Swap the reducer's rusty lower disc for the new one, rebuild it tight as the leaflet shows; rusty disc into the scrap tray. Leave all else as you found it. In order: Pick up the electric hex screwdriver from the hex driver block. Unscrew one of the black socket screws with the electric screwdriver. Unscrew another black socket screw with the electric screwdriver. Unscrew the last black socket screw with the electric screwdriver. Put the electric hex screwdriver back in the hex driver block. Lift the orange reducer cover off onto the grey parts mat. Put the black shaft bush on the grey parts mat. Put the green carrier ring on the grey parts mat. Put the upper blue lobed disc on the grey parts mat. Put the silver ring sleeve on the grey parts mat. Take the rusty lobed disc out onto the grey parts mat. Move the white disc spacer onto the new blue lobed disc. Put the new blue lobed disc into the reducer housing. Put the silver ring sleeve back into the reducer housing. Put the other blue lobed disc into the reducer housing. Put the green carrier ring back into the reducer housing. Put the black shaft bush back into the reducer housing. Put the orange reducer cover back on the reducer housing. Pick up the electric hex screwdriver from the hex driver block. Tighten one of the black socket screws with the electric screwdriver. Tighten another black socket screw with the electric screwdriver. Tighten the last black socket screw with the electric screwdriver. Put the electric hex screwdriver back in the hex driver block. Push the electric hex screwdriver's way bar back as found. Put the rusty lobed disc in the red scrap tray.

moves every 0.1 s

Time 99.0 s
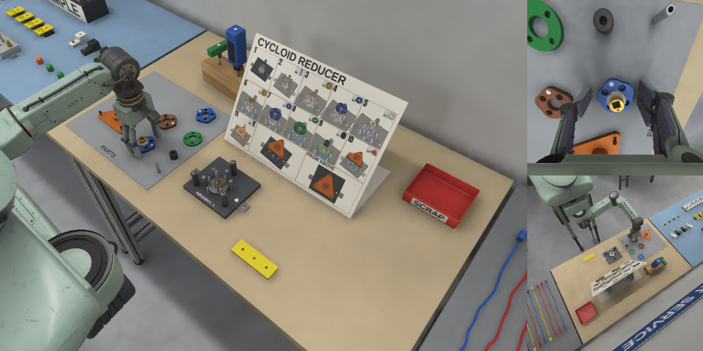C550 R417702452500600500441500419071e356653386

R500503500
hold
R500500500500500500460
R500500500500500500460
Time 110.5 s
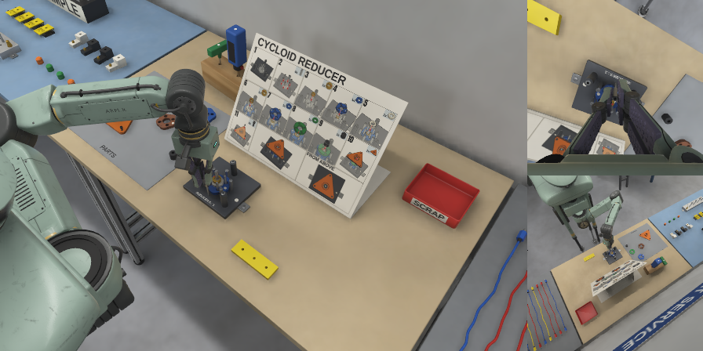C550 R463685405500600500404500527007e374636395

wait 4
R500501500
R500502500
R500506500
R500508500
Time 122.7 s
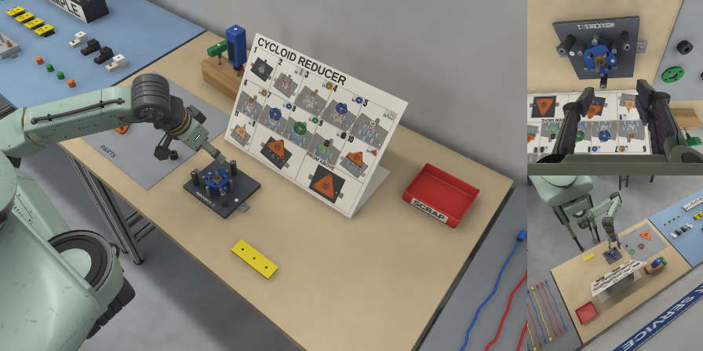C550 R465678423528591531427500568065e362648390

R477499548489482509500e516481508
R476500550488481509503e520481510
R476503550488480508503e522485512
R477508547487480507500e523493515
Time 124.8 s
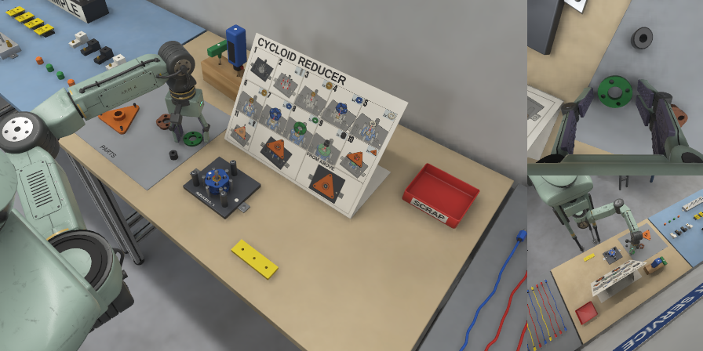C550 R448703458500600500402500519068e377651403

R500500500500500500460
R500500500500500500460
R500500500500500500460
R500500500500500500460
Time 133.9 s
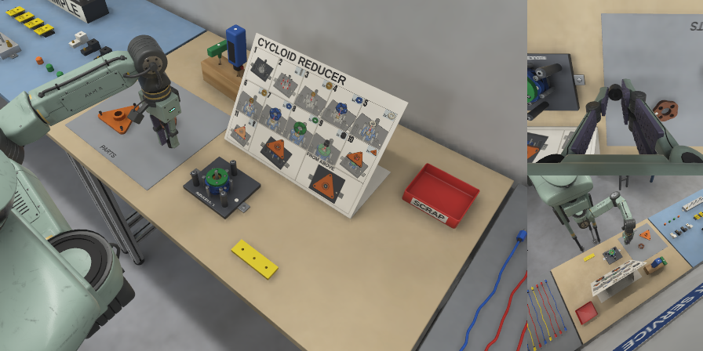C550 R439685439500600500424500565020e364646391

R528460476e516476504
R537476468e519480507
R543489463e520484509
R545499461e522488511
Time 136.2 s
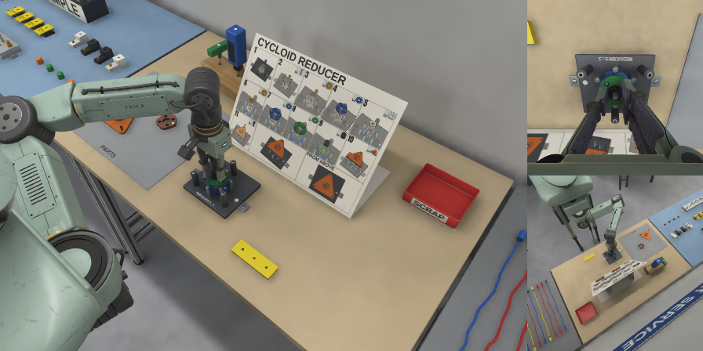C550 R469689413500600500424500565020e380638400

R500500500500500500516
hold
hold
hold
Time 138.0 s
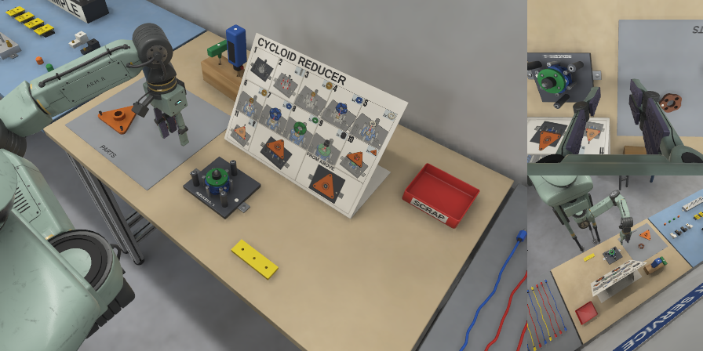C550 R442679437501600500424501565047e367640392

R457500537e490507494
R457501537501500501504e492506495
R458501536e494506497
R458500537501500500504e497504499
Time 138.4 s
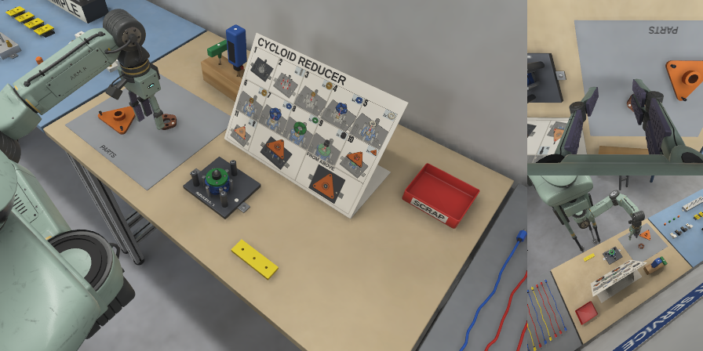C550 R424679452501600500424501565054e364643390

R457501538e500496498
R457500538e504489499
R457500537e506493503
R459502537501500501500e508500507
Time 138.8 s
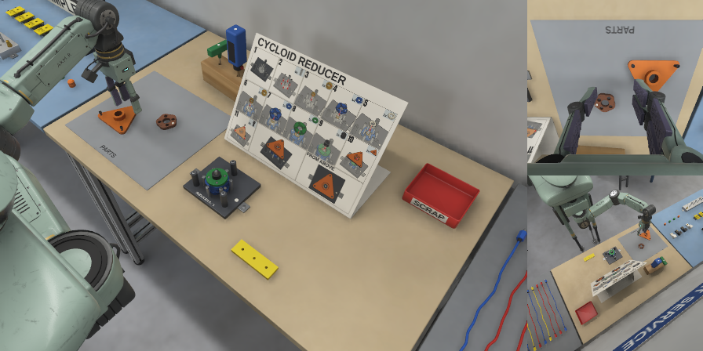C550 R408679466501600499424501565056e365642390

R459510537e509506510
R463519534
R472532525
R484539515
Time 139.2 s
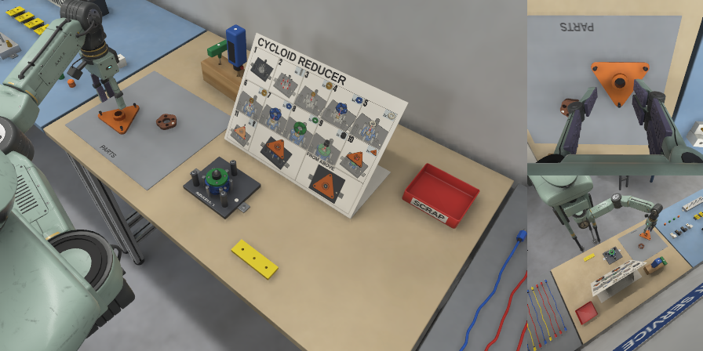C550 R393686479501600499424501565056e368647395

R494533507
R499521503
R501508500
hold
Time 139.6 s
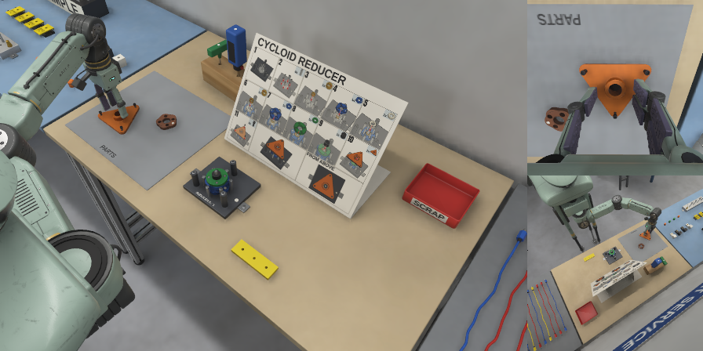C550 R391696480500600500424500565056e366652395

R500500500
hold
Re500495498
R500501500
R500502500
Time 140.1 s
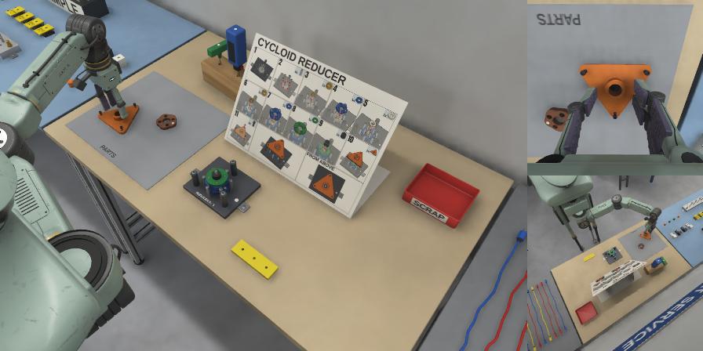C550 R391696480500600500424500565056e366651395

R500509500
R500513500
R499511500
R500505500
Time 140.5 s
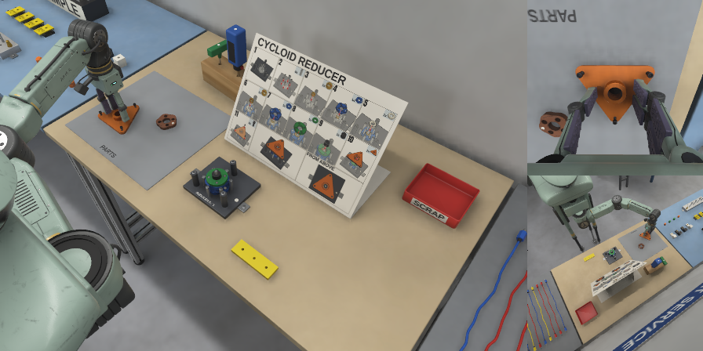C550 R391700480500600500424500565056e366653395

hold
hold
R500500500500500500460
R500500500500500500460
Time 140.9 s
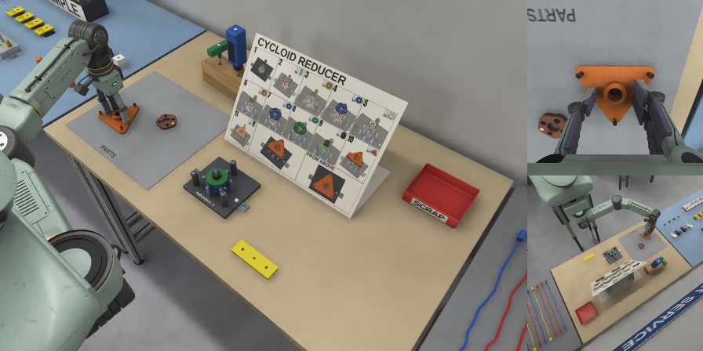C550 R391700480500600500424500565054e366653395

R500500500500500500460
R500500500500500500460
R500500500500500500460
R500500500500500500465
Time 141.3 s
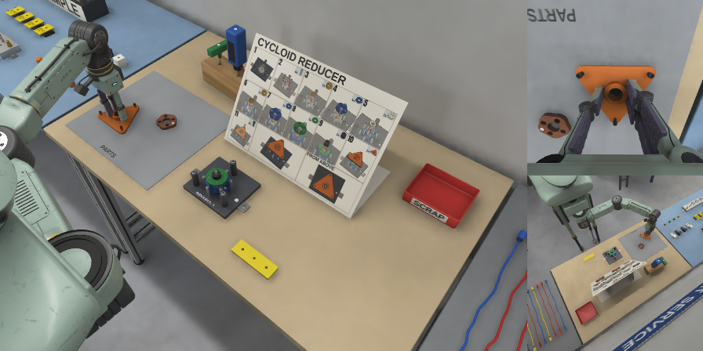C550 R391700480500600500424500565034e366653395

hold
hold
hold
hold
R502496497
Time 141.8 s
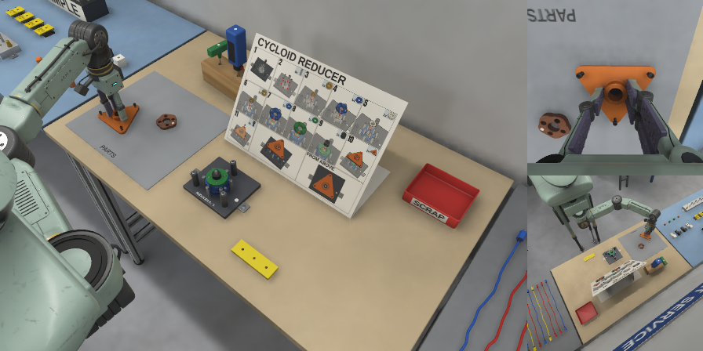C550 R391700480500600500424500565034e366653395

R505492495
R505487496
R503483498
R502469499
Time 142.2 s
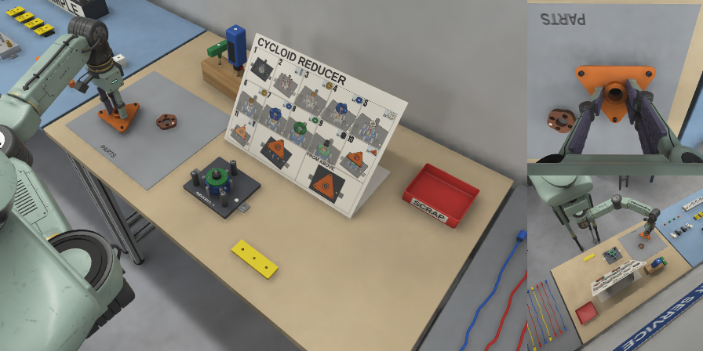C550 R393696479500600500424500565034e366651394

R505455496e509477500
R514452488e506474495
R525459479e502477492
R534472470e496484490
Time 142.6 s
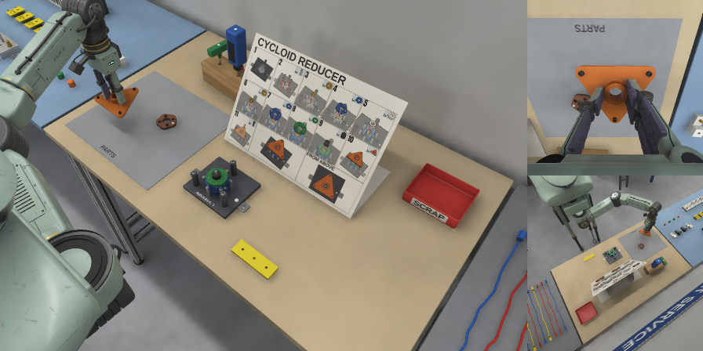C550 R398678474500600501424500565034e368642393

R540485465e493490489
R544495462e492494490
R544499461e495495493
R544500462e498495496
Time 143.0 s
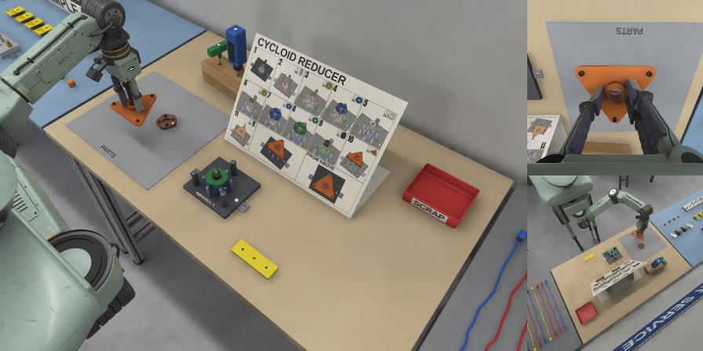C550 R415674459500600501424499565034e365638389

R545500461e501495498
R545500462e504494500
R545500462e506493502
R545500461e509492504
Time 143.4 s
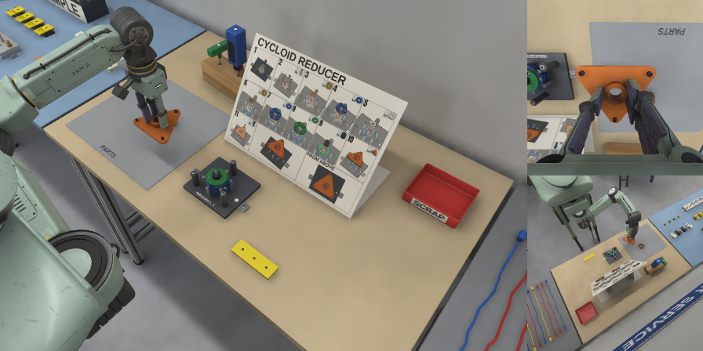C550 R434675443500600501424499565034e366635388

R544499462e511491505
R545500462e514500512
R545500462e518506518
R545501462e521501517
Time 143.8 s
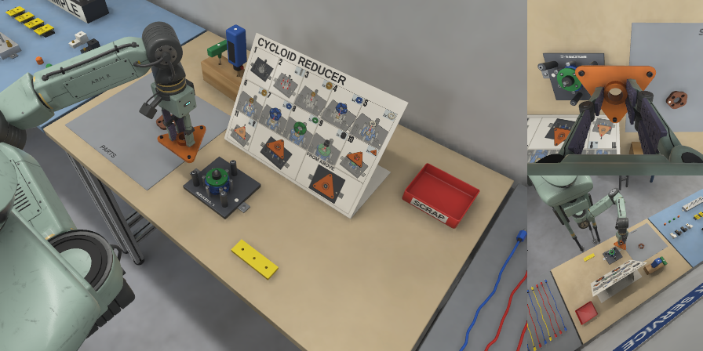C550 R452675428500600501424499565034e372634392

R544503463e523494514
R537508468e521493511
R529514475e517497509
R516518486
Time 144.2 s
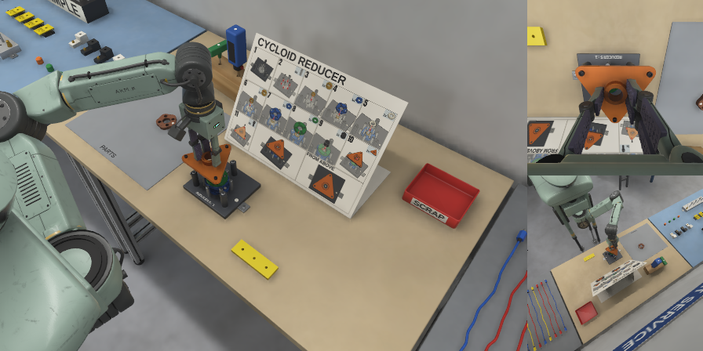C550 R467678414499600500424499565034e380632397

R506519495
R500512500
hold
R500500500
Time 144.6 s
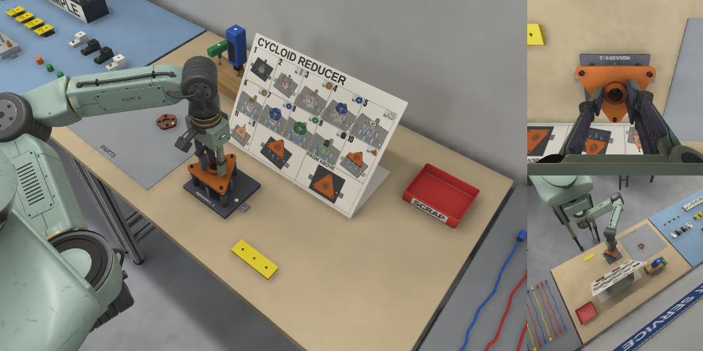C550 R469683413500600500424500565034e380634398

hold
hold
R501500500500499500500
R501500500500498500500
hold
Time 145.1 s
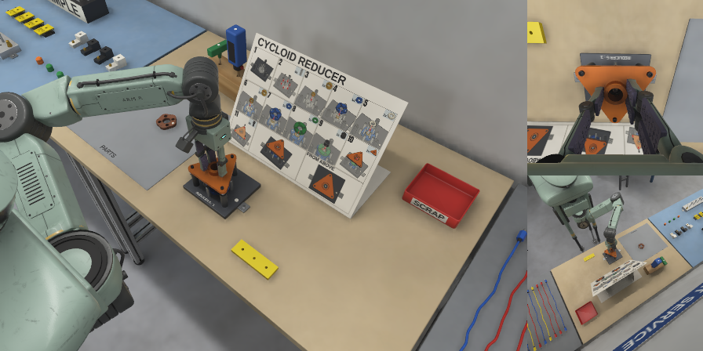C550 R469684413500600500423500564034e381634399

hold
R500500500
hold
R500501500
hold
R500501500
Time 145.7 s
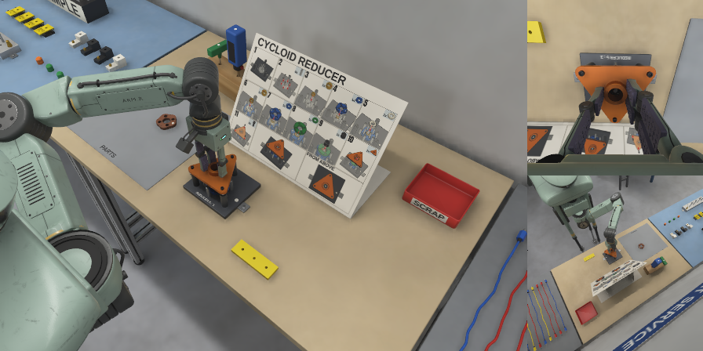C550 R469684413500600500423500564034e381634399

hold
R500501500
R500501500
R500501500
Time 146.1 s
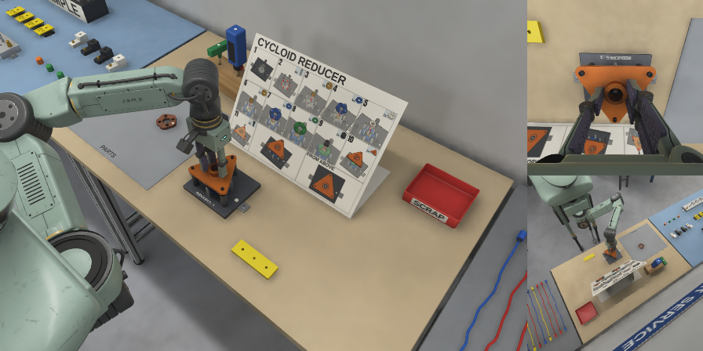C550 R469685413500600500423500564034e381635399

hold
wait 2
R500501500
R500503500500501500500
R500504500
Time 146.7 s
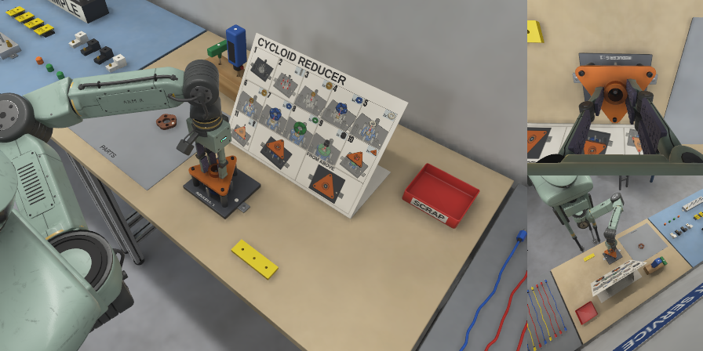C550 R469686413500600500424500564034e381635399

R500504500500501500500
hold
R500501500
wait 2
R500501500500500500518
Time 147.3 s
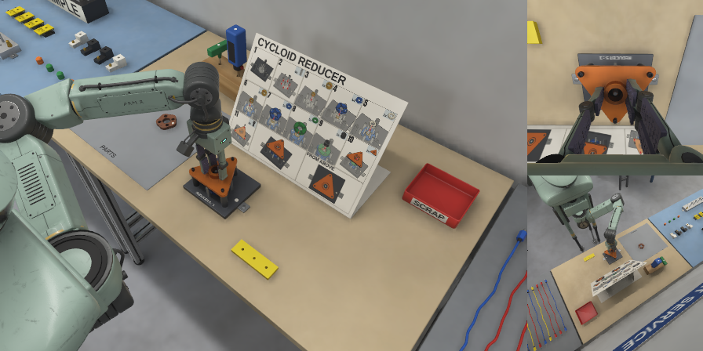C550 R469687413500600500424500565034e380636399

hold
hold
hold
hold
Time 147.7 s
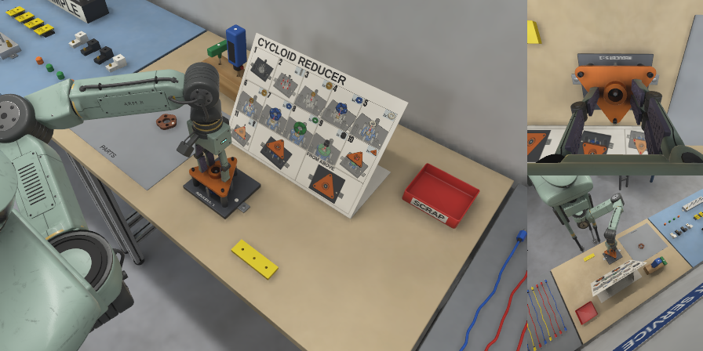C550 R469687413500600500424500565052e380636399

hold
hold
hold
R500490500
R500480500501500500509e501490496
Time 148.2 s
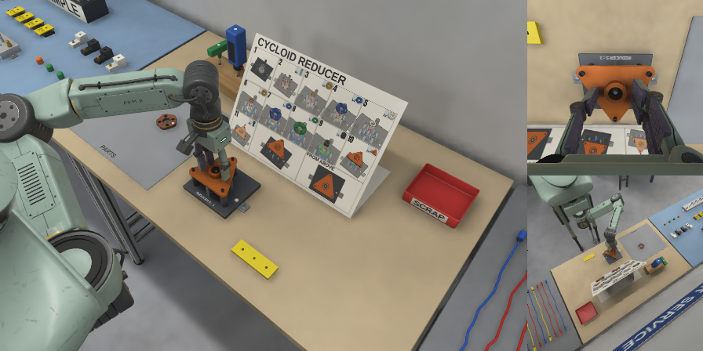C550 R469686413500600500424500565052e381636399

R501470502504501497500e498487492
R503465504507502494517e493489490
R504462505510503491500e489492489
R504465505511503490500e490503495
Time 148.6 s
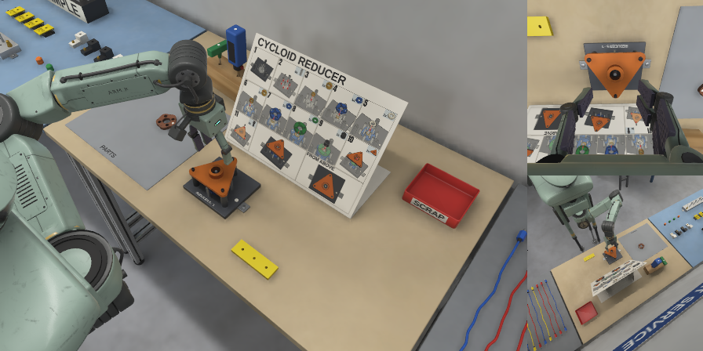C550 R471670415510599511426500568069e378631395

R503473504508502493500e495511503
R502482503504501496500e500509505
R501491501
R500497500
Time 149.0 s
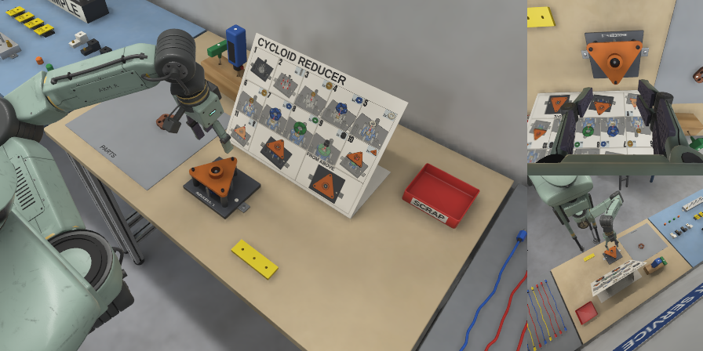C550 R471663416516597517427500569069e377634396

hold
hold
hold
B500502500
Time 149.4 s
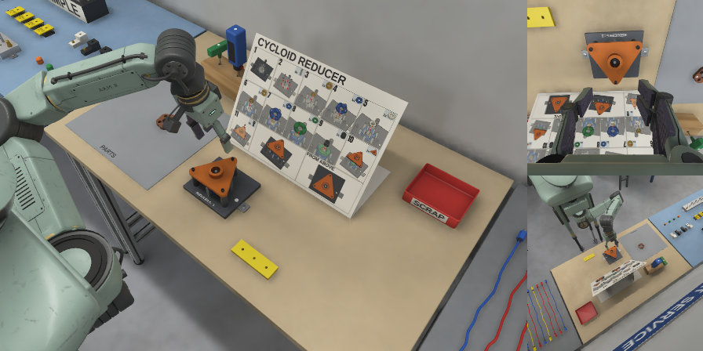C550 R471663416515597516427500569069e377634396

B501506500
B502510500
B503514500
B504518499
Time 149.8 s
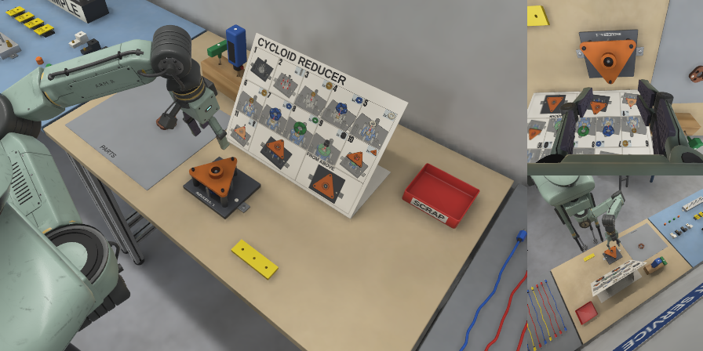C550 R469663418515597517427500568069e375634399

B505523499
B505527499
B505530500
B506533500
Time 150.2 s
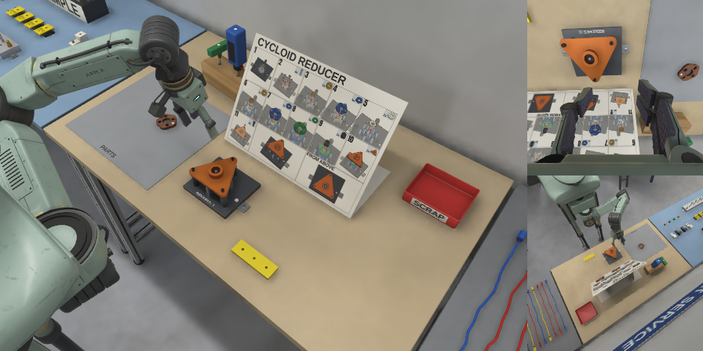C550 R461663428515597517427500569069e368634407

B507536499
B508538499
B508540499
B508541499
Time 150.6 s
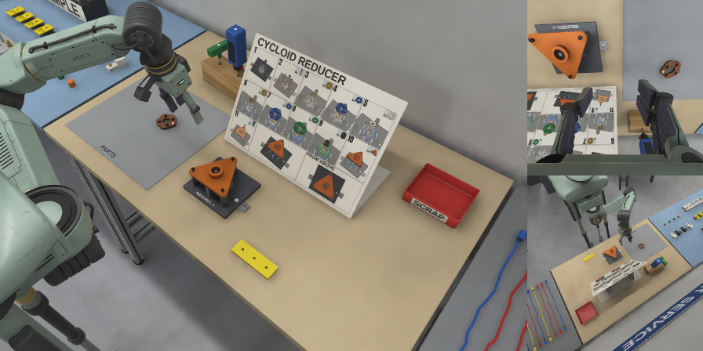C550 R451663441515597516427500569069e359634420

B509544499
B509546499
B509547499
B509546499
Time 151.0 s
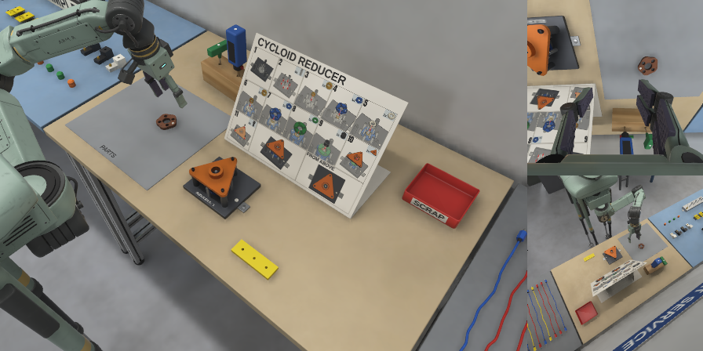C550 R440663456516597516428500569069e347634435

B509545499
B509546499
B509546499
B509544499
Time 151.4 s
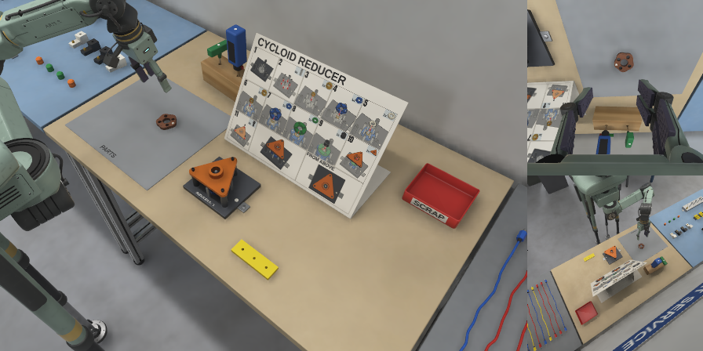C550 R428663471516597516428500569069e335634450

B508541499
B508539499
B507538500
B507535500
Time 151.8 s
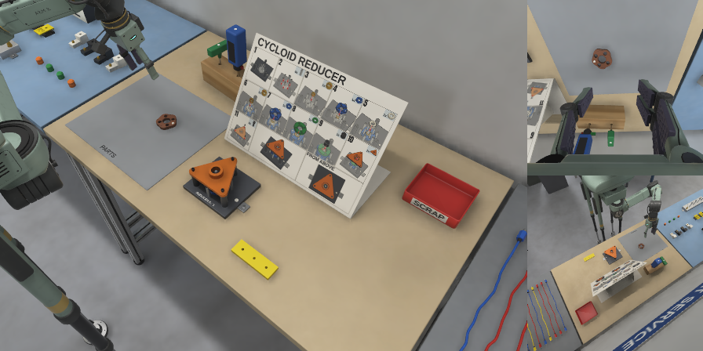C550 R419663482516597516428500569069e325634464

B506532499
B506529499
B505525499
B504521500
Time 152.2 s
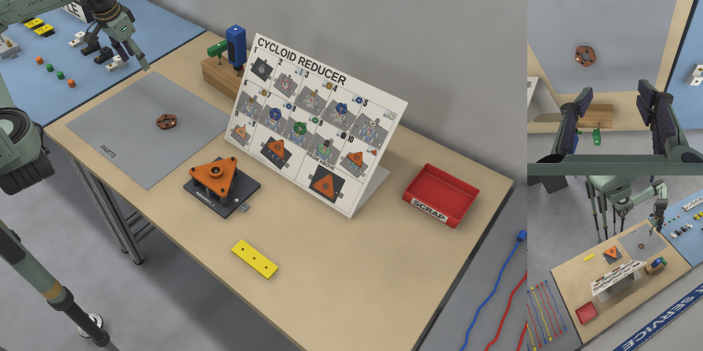C550 R411663492516597516428500570069e318634473

B503517500
B503514500
B502509500
B501504500
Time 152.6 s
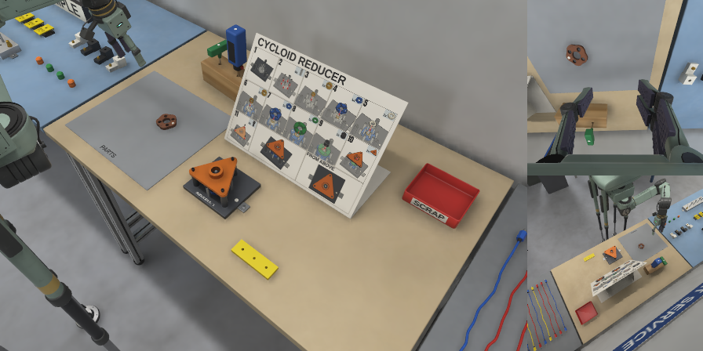C550 R408663497516597516428500570069e314634478

hold
hold
hold
R502500500
R510499500
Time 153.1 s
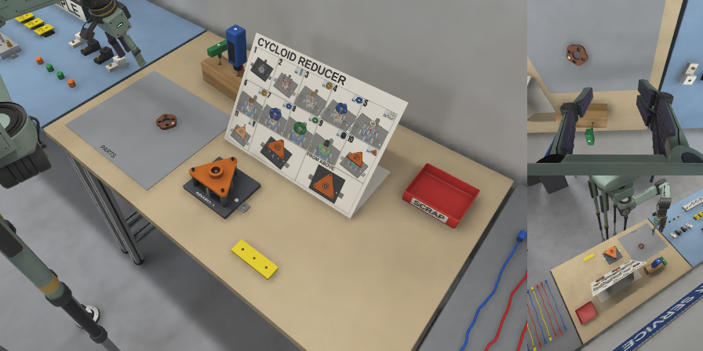C550 R408663496516597516428500570069e314634478

R521498499501500499505
R537497499502500498500
R551496499504500496510e542499520
R558495499505499495500e547499520
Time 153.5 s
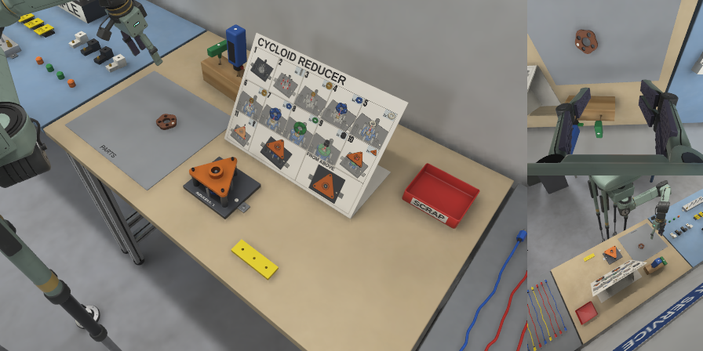C550 R419662496517597518428500570076e326631484

R560496498506499494505e549501518
R560495498507500494500e552505517
R560495499506500494500e553509515
R559495499506499494500e550503508
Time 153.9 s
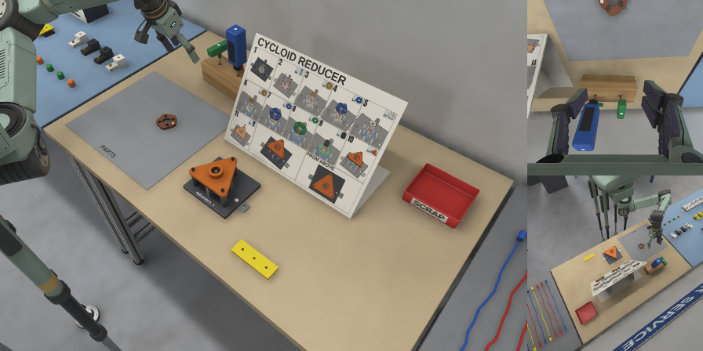C550 R447660496525593527428500569084e348633491

R556495499505499494500
R545496498504500496500e539502502
R531497499e531509503
R516499500e518509503
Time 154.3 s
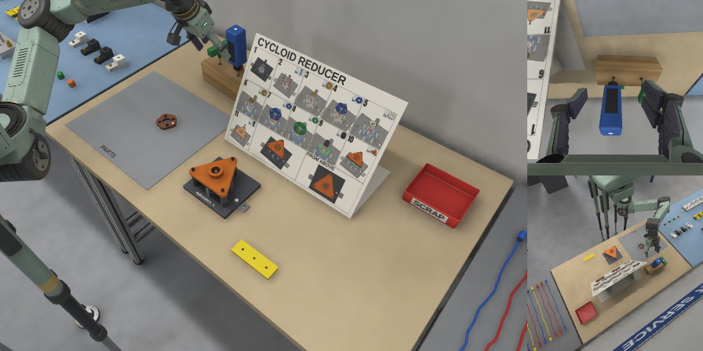C550 R466658495529591531427500569084e365634492

R505500501501500499500
hold
hold
R504505504501500499500
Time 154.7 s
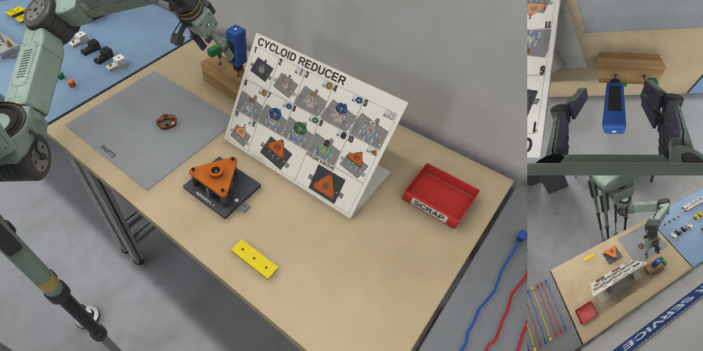C550 R467658495530590532427500569084e366635492

R508512510502500498489
R514521517505500495500
R517527522508500492483
R519529524509500491500
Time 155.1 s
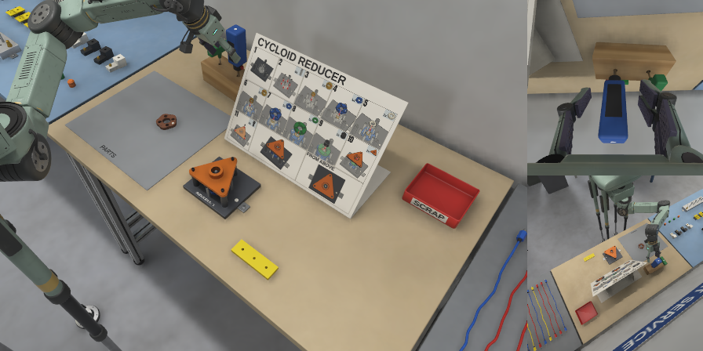C550 R472666501535586538427500569070e366640494

R519528524509500491500e495518506
R515523519507500493500
R510516513504500496500
R505508506
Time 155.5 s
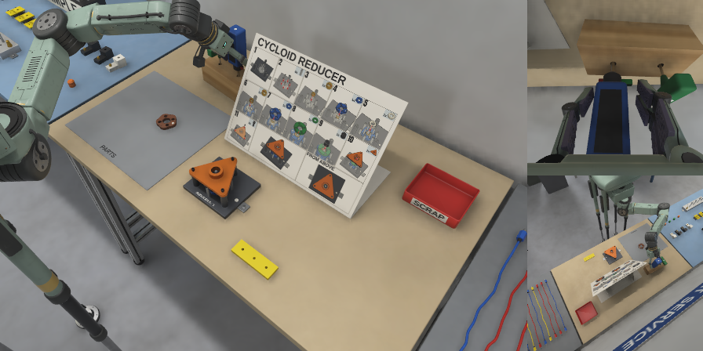C550 R479675509543578545427500568067e365646496

hold
R501500500
R500500500501500500491
hold
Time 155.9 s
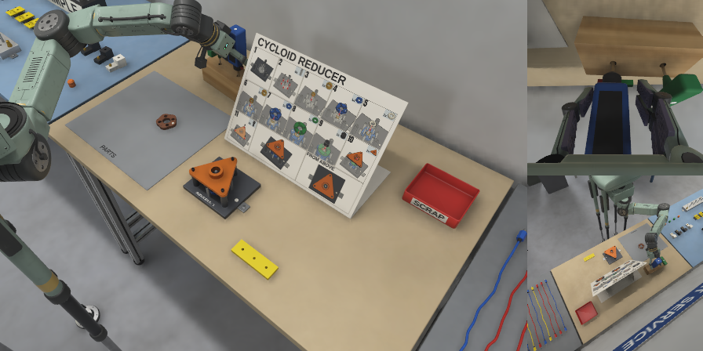C550 R479676510543578546427500568066e366647496

R500500500500500500500
hold
R500500500500500500488
R501500499
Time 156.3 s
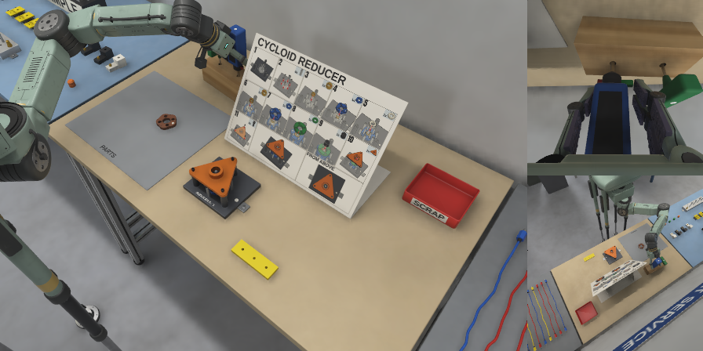C550 R479676510543578546427500568057e366647496

hold
hold
hold
hold
R501500500500500500524
